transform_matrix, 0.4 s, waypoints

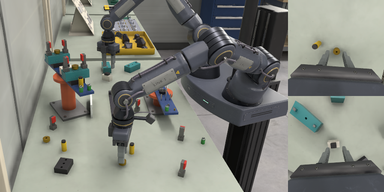R 453 -434 937, -1 1 -100, -59 81 1, 41. L 631 238 889, 0 1 -100, 50 86 1, 44. Base. Camera 938 1017 1536, -39 -80 -45, -91 41 4
right matrix: -0.808 -0.589 -0.010 0.453 -0.589 0.808 0.010 -0.434 0.002 0.014 -1.000 0.937; gripper: 0.041
left matrix: -0.864 0.503 0.000 0.631 0.503 0.864 0.007 0.238 0.004 0.006 -1.000 0.889; gripper: 0.044
base: 0.000 0.000 0.000

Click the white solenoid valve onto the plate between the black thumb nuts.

right matrix: -0.801 -0.598 -0.004 0.460 -0.598 0.801 0.004 -0.440 0.001 0.006 -1.000 0.894
left matrix: -0.864 0.503 -0.001 0.631 0.503 0.864 0.006 0.238 0.004 0.005 -1.000 0.889
